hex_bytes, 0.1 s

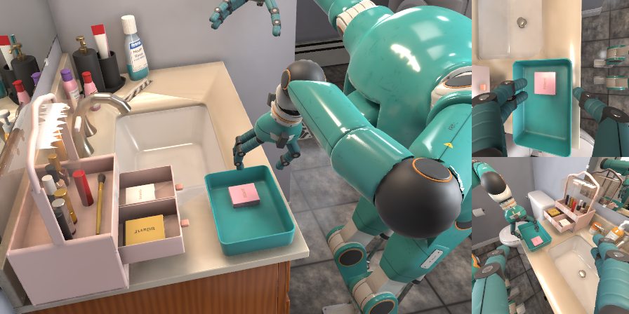R 6 329 964, -33 49 -81, -94 -9 33, 126, tips 0 -75 146, 12 74 147, -12 74 147. L 27 538 718, -31 91 26, 95 27 15, 72, tips 0 45 145, 12 -44 147, -12 -44 147. Camera 642, -3 59 81, 100 5 0

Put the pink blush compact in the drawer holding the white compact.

8007FF8018008008000008008008008008008008008008007EC7D886078B76B7DC7348007E3800800819800800819800
